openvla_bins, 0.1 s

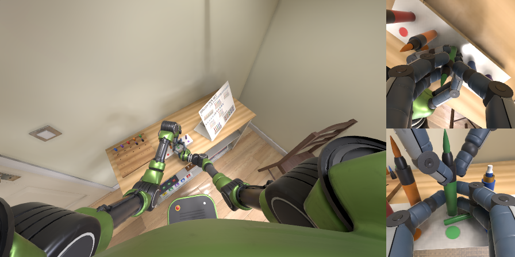R -126 113 966, -59 -62 52, 81 -50 32, 7, tips 0 -12 145, 12 12 145, -12 13 146. L -125 84 933, -8 62 78, 36 -71 61, 6, tips 0 11 146, 12 -10 147, -12 -15 147. Base. Camera 939, 0 -54 -84

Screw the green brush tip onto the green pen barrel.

128 128 128 128 128 128 0 128 128 128 128 128 128 128 128 128 128 128 128 128 130 131 0 128 124 126 128 131 127 128 131 127 128 128 128
